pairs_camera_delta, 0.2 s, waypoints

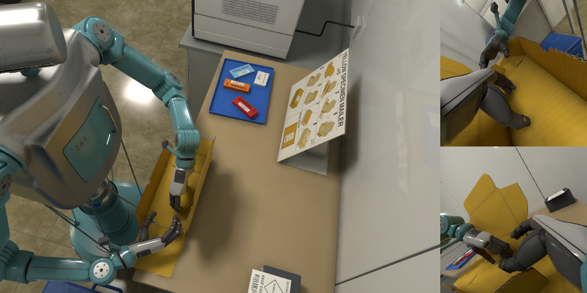R -176 225 943, 27 -69 67, 96 16 -21, 59, tips 15 11 125, 21 82 126, 8 88 125. L -134 172 1038, 4 57 82, 24 -80 54, 69, tips 15 -4 124, 21 -89 125, 4 -89 125. Base. Camera 1843, 7 -54 -84

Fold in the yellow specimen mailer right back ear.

R: position x=+0 y=+5 z=+9 rotation rx=+0.6 ry=-1.4 rz=+0.8 grip=-4 thumb thumb_x=+0 thumb_y=-1 thumb_z=+0 index index_x=+0 index_y=+0 index_z=+0 middle middle_x=-4 middle_y=-6 middle_z=+0 | L: position x=+1 y=+1 z=+1 rotation rx=+0.0 ry=-0.1 rz=+0.0 grip=+1 thumb thumb_x=+0 thumb_y=+0 thumb_z=+0 index index_x=+0 index_y=+0 index_z=+0 middle middle_x=+0 middle_y=-1 middle_z=+0 | base forward=+0 left=+0 turn_left=+0.0
